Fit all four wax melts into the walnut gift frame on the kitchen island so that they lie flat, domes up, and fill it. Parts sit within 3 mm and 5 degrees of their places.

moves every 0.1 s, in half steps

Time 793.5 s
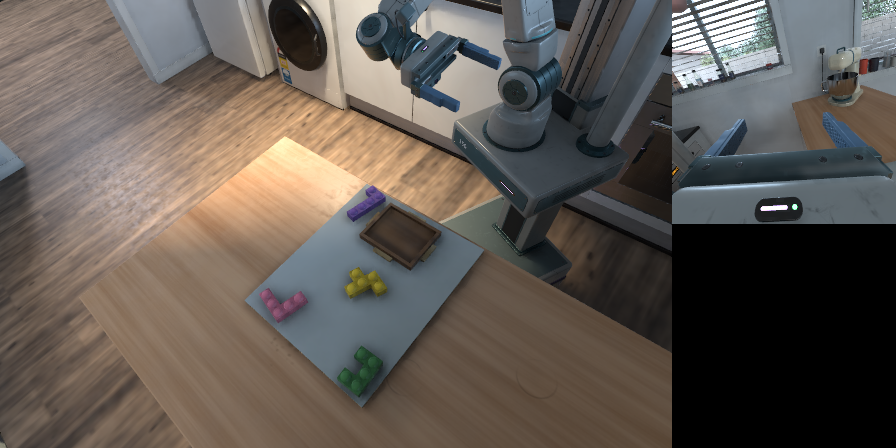C553 R552608402570508429429516431110e578565483

hold
R491506493
R478514483
R458526471
R443536461
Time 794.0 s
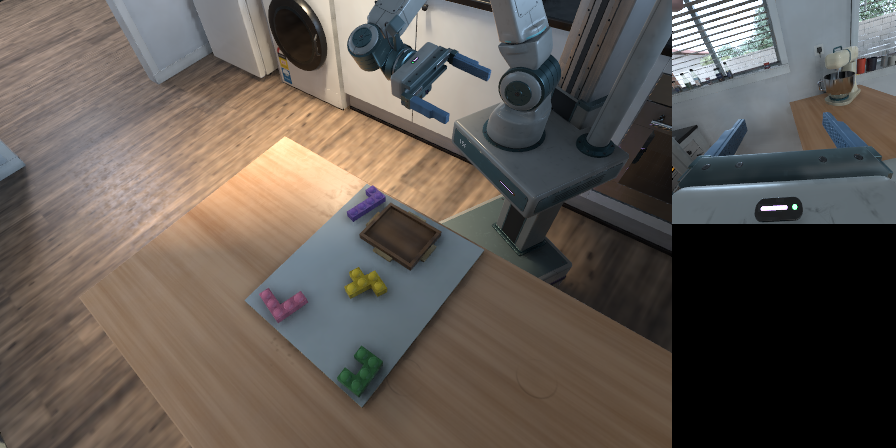C553 R545612397571508430430516431110e569569486

R432544454
R425548448500502500485
R422550445
R421552442502500501487
R421552442
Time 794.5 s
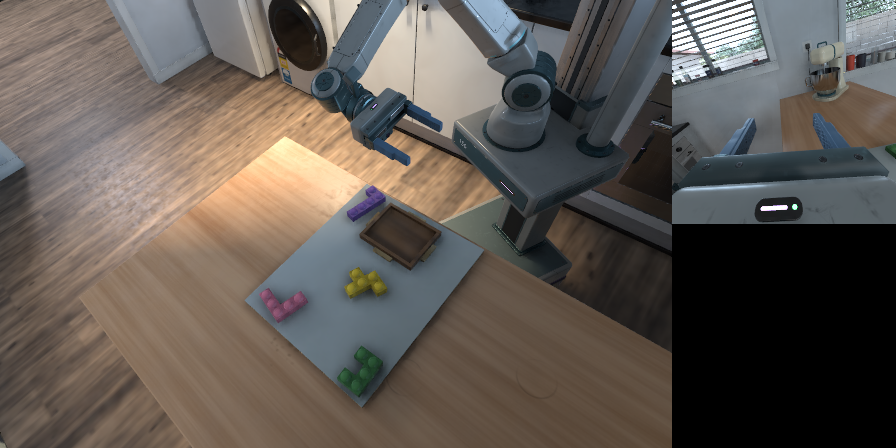C553 R527624385571508430430516430082e542585483

R422550445500502500490e422572461
R425548448499508502500e439562466
R429544451503516505494e459544470
R438538455506524508500
R446532462507532510494
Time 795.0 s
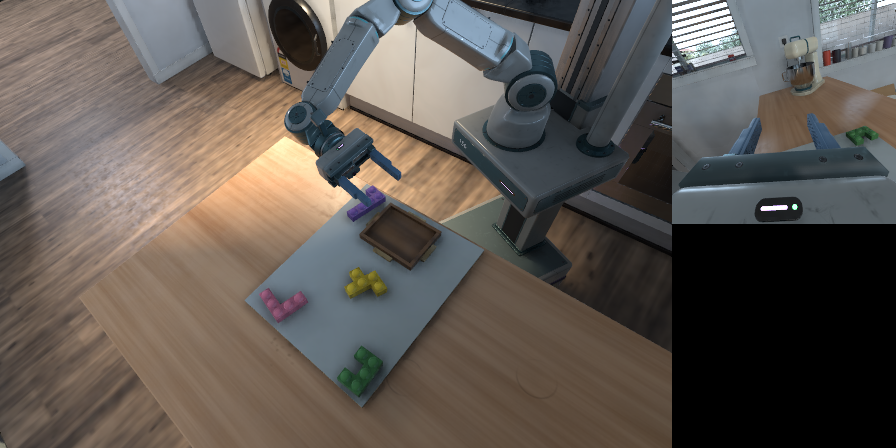C553 R508636371564511424423515438066e527599474

R454526470507536510500
R458522473508536509496
R459522476510538509500
R461520476512538510495
R464520479512536508500
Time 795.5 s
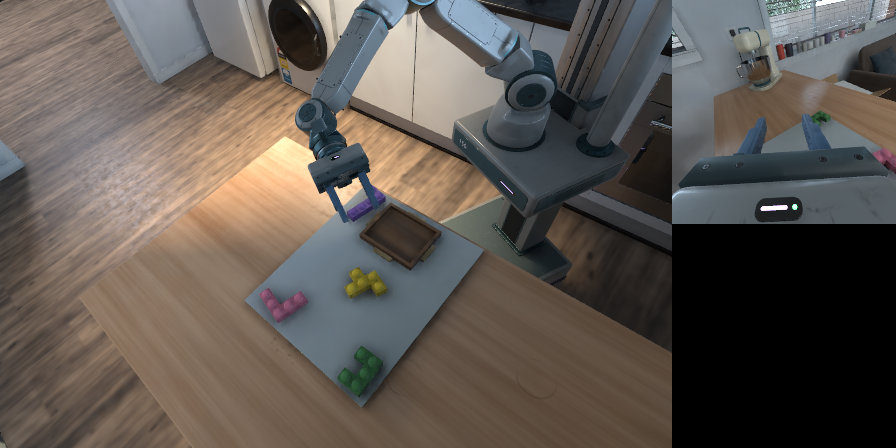C553 R495643363532524408405512470051e531594474

R464520481510536507496
R464520481511536505500
R466518482513536506496
R468520482513536506500
R468520482513536504500
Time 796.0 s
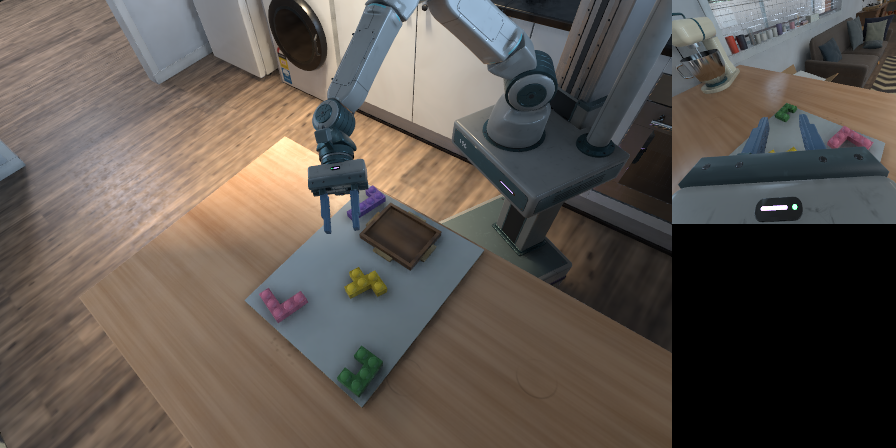C553 R486649358499535406400508504043e536589473

R467520484514536502500
R469520485512534501500
R466520486512534501500
R466522486513536499500e485518502
R469522483515536500500e453554526
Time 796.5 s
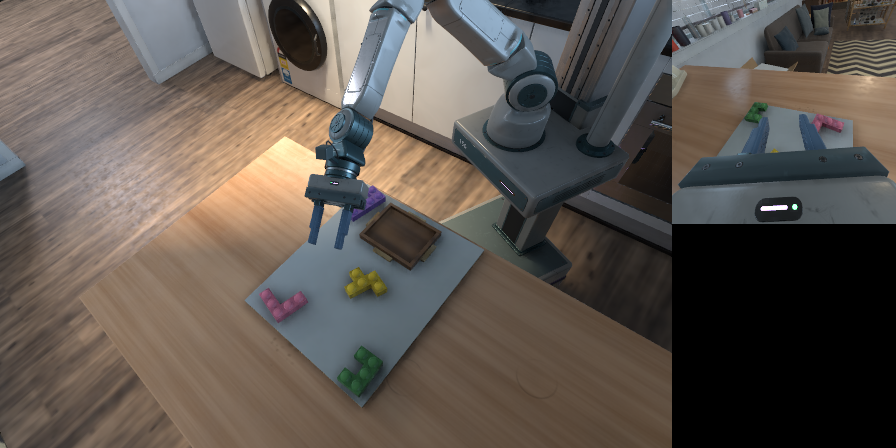C553 R477654354472544414406506533043e536589470

R470524487515536498500e437574532
R463520492513536498500e453558505
R464520488511536497500
R467524484511536497500
R465528486512536495500
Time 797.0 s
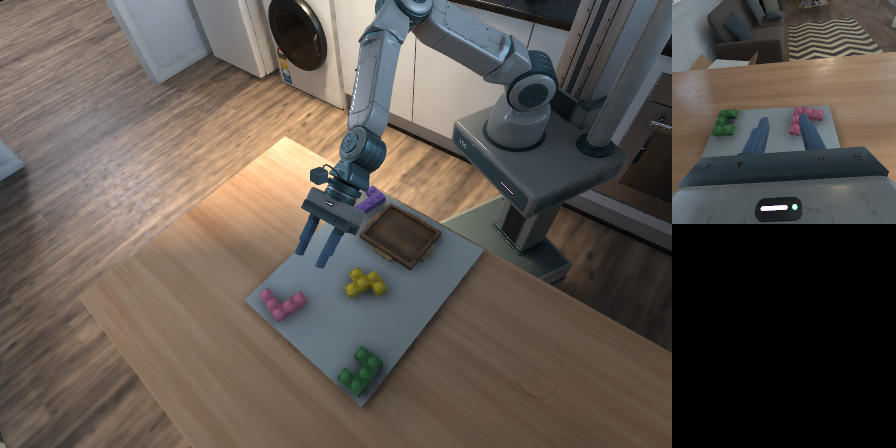C553 R468661350447555436424502565043e526601468

R465536486512536493500
R463542483512534493500
R464544481509528496500
R466544480505518497500
R474538482
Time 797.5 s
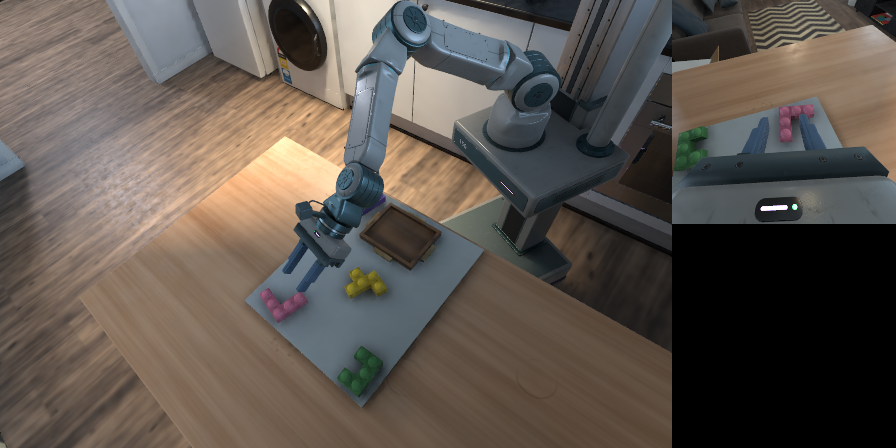C553 R458672346436562455442500581043e523608452

R482526489
R491512493
R496506499
R498502499
hold
R500500500
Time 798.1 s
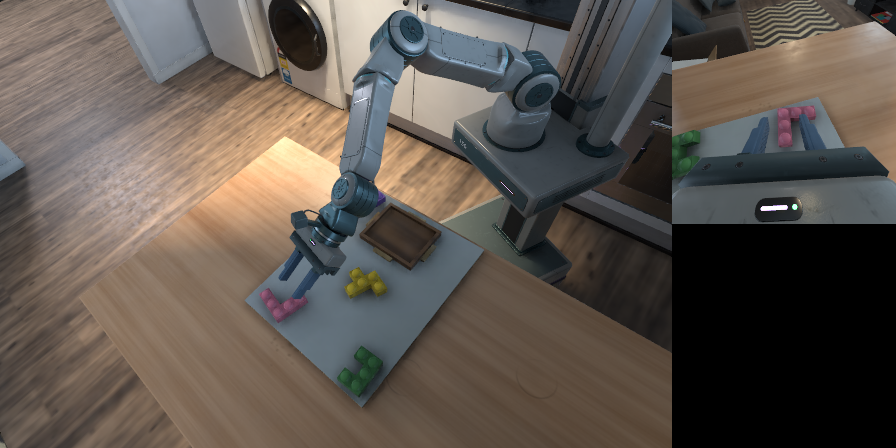C553 R456675344436562455442500581043e522611449

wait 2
R499502498
R494516492
R487532486
R484542483
R488544484e487540482
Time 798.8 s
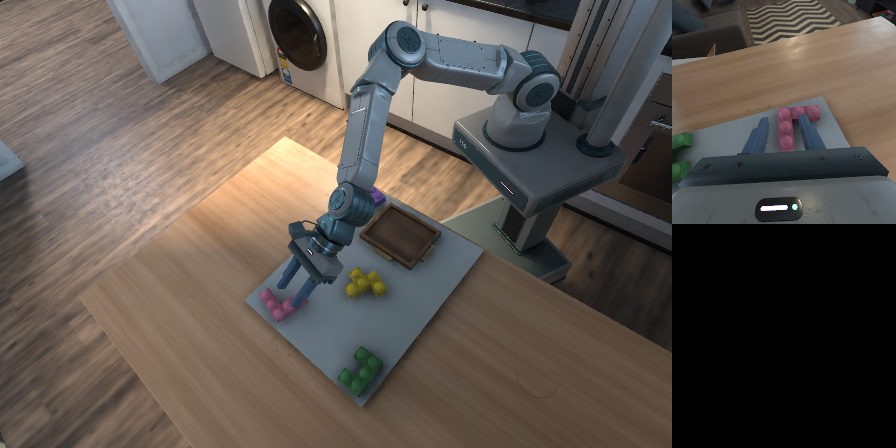C553 R454681342436562454442500581043e520616446

R490540491
R491532493
R495516496499500502500
R498508499
hold
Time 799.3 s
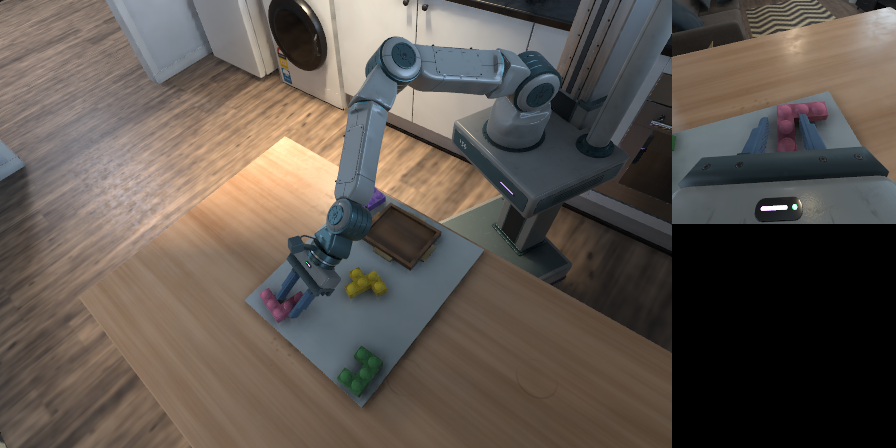C553 R452688340436562454442500581043e518622444

hold
R500498500500500500460
R500498500500500500460
R500500500500500500460
R500500500
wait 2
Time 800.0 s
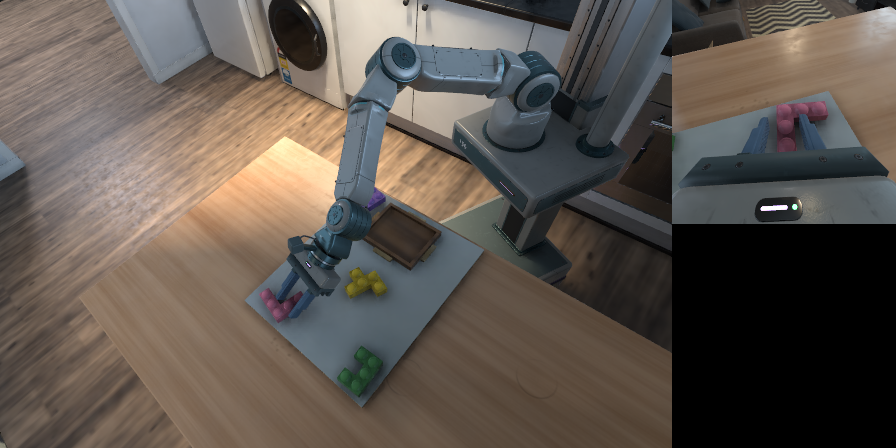C553 R452688340436562454442500581043e518622444

R500500500500500500469
hold
R500498500
R500492500
R500482500
R500470500
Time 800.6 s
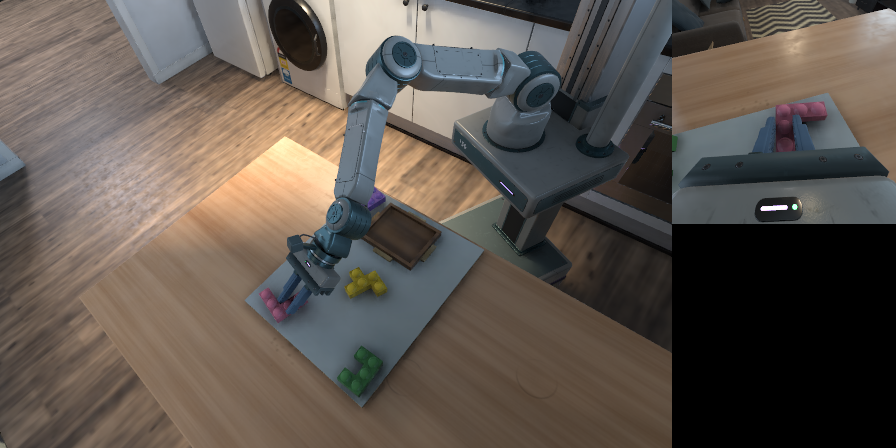C553 R452686340436562454442500581025e519621444

R500462500
R499462502
R499468502
R500480500
hold
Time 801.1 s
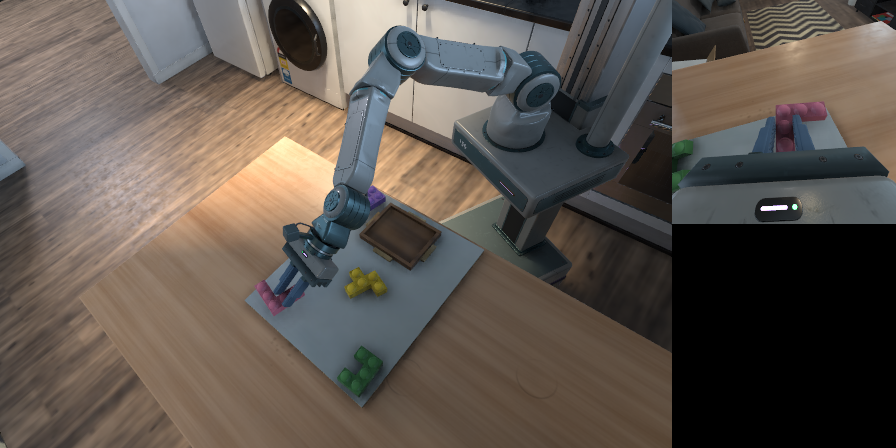C553 R452678340436562454442500581025e520616445

hold
hold
R518500509
R538498519500498500500
R559494527500496500500
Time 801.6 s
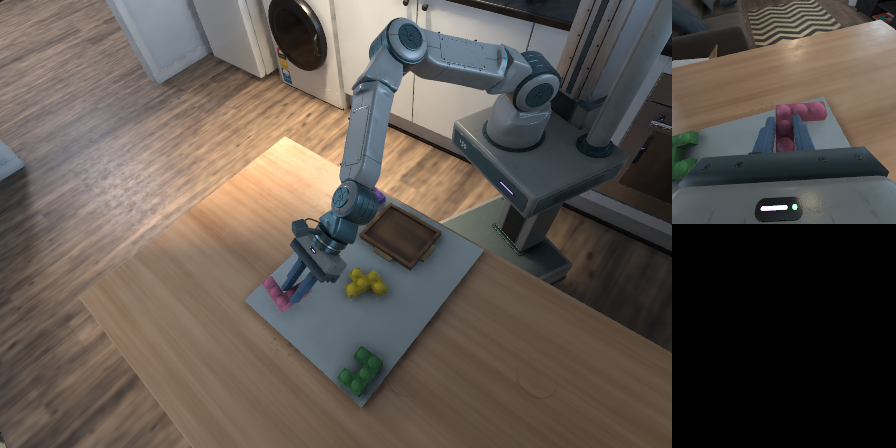C553 R457678343436562454441500581025e521614447

R574494533500494500500e510462544
R587496539500492500500e512460551
R592496543501490498500e516458552
R596496544501490498500e519458549
R596496544501490498500e522462548
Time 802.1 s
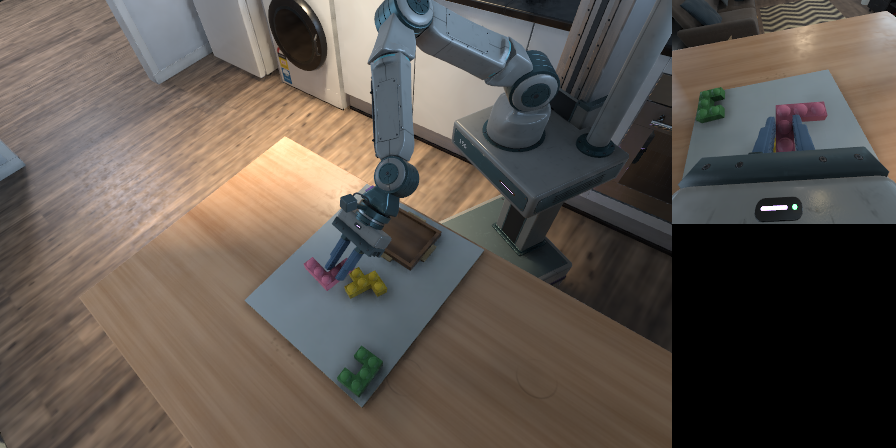C553 R481677353440562449435500576025e525603460

R596494544500488500500e522466546
R596494544500488500500e523468544
R596496542501488498500e524468540
R594496541501490498500e525470536
R594496543500492500500e524474534
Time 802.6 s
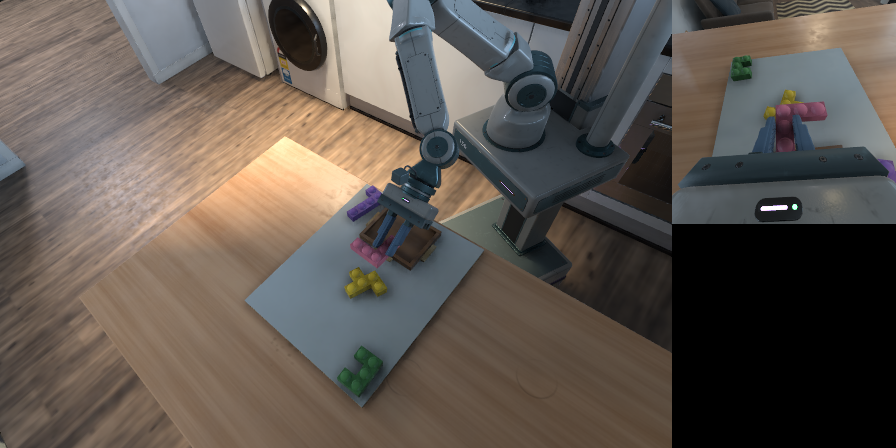C553 R507675364446562443428501569025e531594471

R592498543500492500500e523476529
R577510536e512490518
R555522526e496504505
R528526512500498500500e487514496
R510522503e485516494
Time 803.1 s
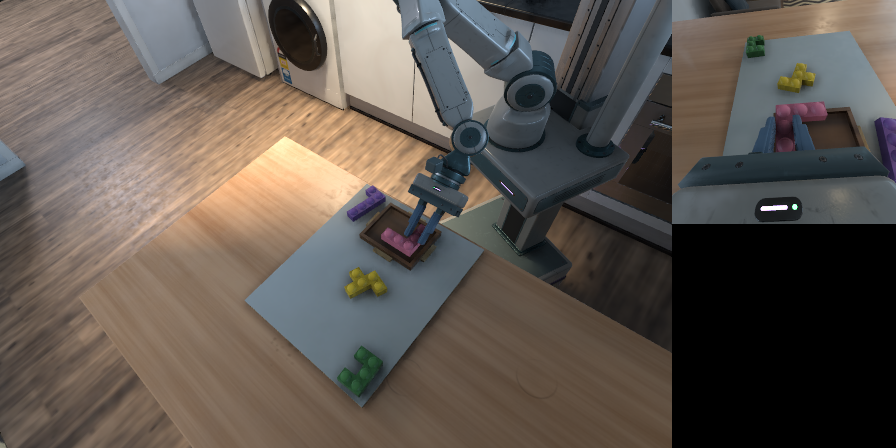C553 R522679371448562441425501566025e533593475

R502514501e489512495
R500508500e494506498
Re498502499
hold
hold
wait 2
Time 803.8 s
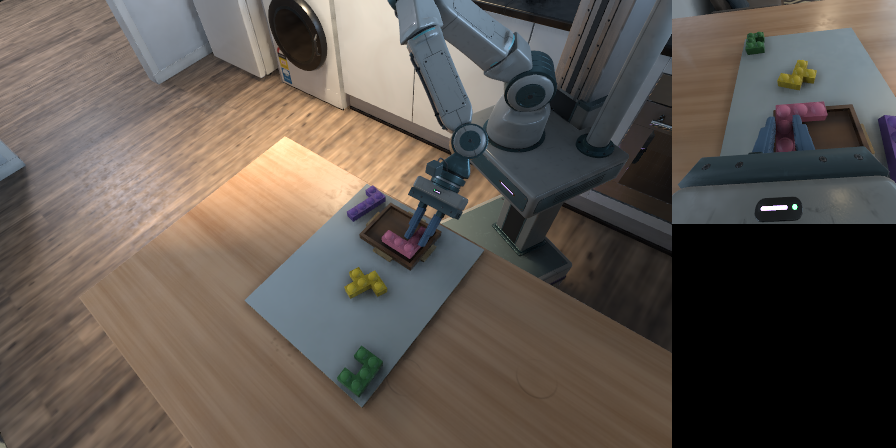C553 R522681371448562441425501566025e531595474

R499510502
R499520504
R499520504
R499516502
R501514498
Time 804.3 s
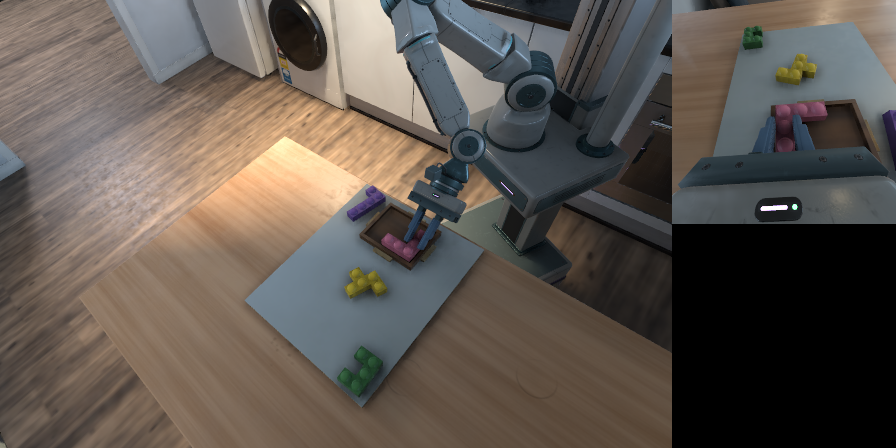C553 R522685371448562441425501566025e529598474

R500514494
hold
hold
hold
R500500500
R500500500502500501510
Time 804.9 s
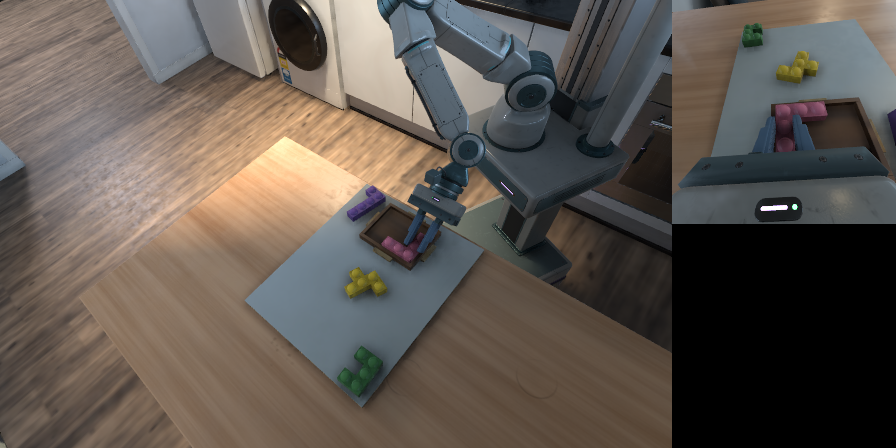C553 R522687370448562441425501566025e527600472

R500500500502500501506
R500500500500500500500
hold
hold
hold
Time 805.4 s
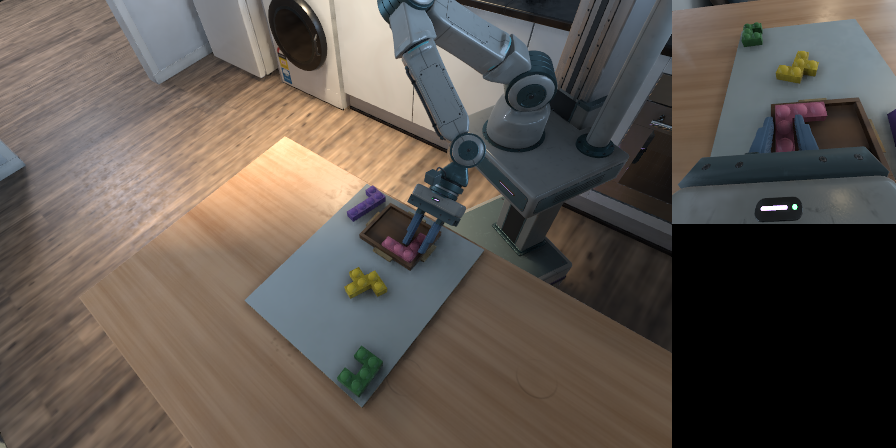C553 R522687370448562441425500566031e527599472

R500486500
R500470500500498500500
R501454498500490500500
R495446496500480500503
R479454492501472498500
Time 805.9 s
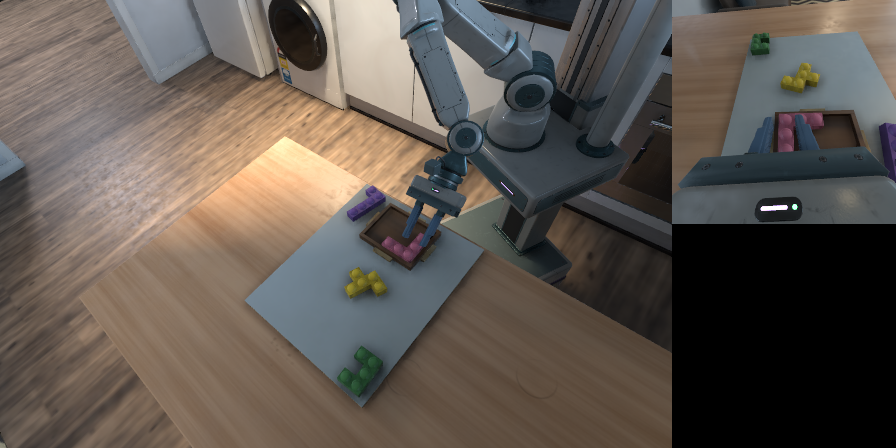C553 R522678370453562438420500560034e534592477

R464468488501466498503
R456484485500462500500
R458496488500460500503
R460502489501462498500
R462502487500462500503
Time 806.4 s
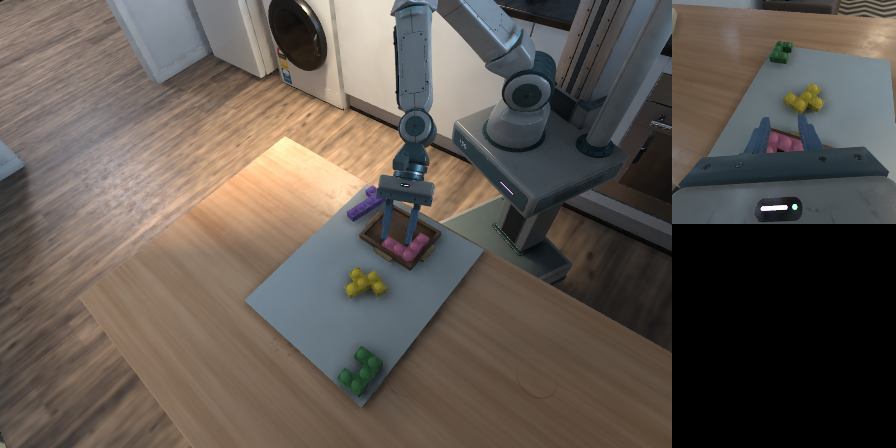C553 R511674367477563426405500530040e539588481

R464502488500462500500
R463502490500462500500
R465502490502462501500
R465502492502462501500
R463502492500462500500
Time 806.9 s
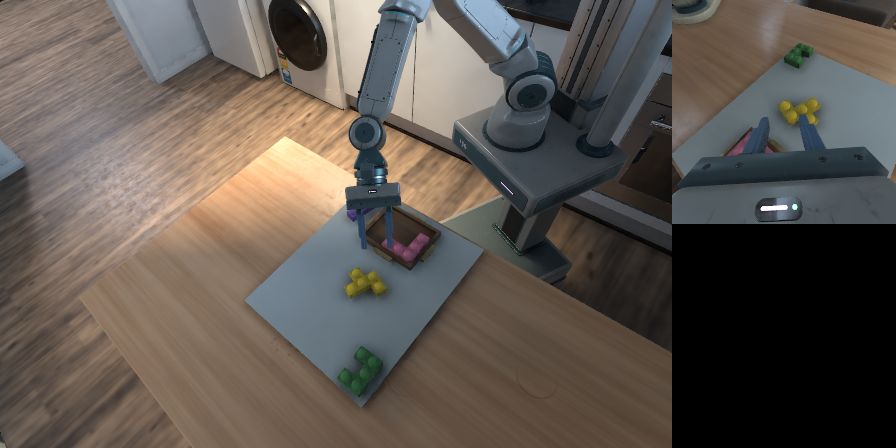C553 R501674364504564423400500495043e538587470

R459504490500462500500
R457506492502462501500
R455508489502464501500
R460512489500468500500
R468516487500474500500
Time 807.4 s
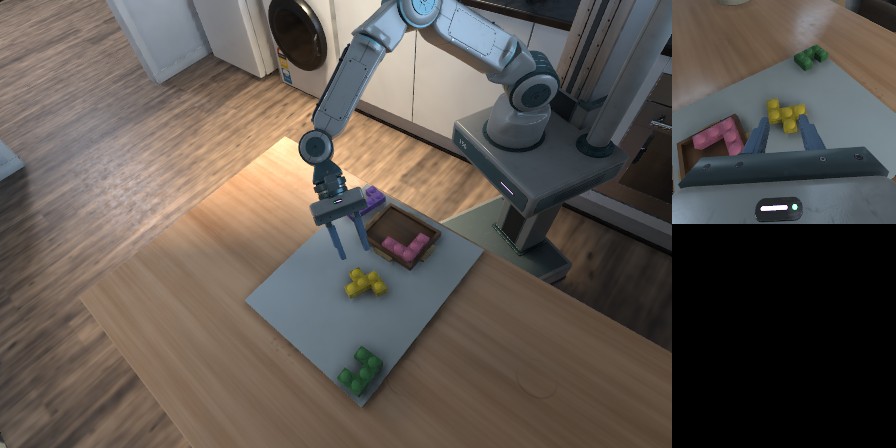C553 R491676362527565429406500465043e527600460

R485516487500484500500
R498514491500492500500
R504508495500496500500
R503504497
hold
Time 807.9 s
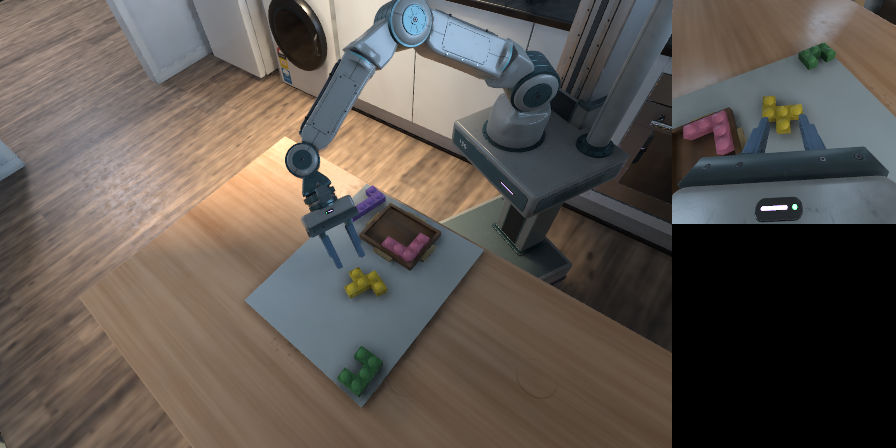C553 R488680360535565433411500454043e524605456

hold
hold
R500500500
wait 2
R506512493
R510524488
R510532486501500502500
